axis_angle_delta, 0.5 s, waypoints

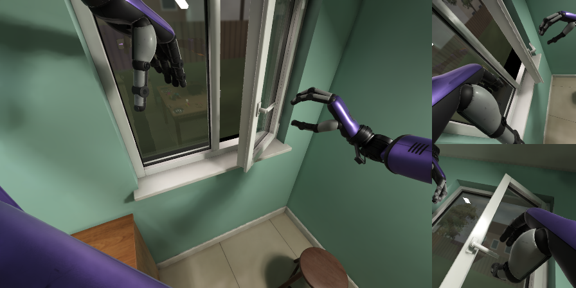R 951 -43 1465, 23 94 -27, 21 22 95, 71, tips 26 33 217, 37 130 219, 7 130 219, -22 131 213, -48 134 191. L 551 369 1651, 0 0 -100, -100 0 0, 168, tips 26 19 216, 37 -182 218, 7 -183 219, -22 -184 213, -49 -181 180. Camera 118 31 1836, 75 29 -59, 36 -93 -1

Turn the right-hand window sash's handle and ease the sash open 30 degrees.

right position: 0.0 0.2 -0.2; rotation: -0.29 0.13 0.95 0.6; gripper: 7.0; thumb: 0.0 0.0 0.0; index: 0.0 0.0 0.0; middle: 0.0 0.0 0.0; ring: 0.0 0.0 0.0; little: 0.0 0.0 0.0
left position: 0.0 0.0 0.0; rotation: -0.55 -0.83 0.07 0.1
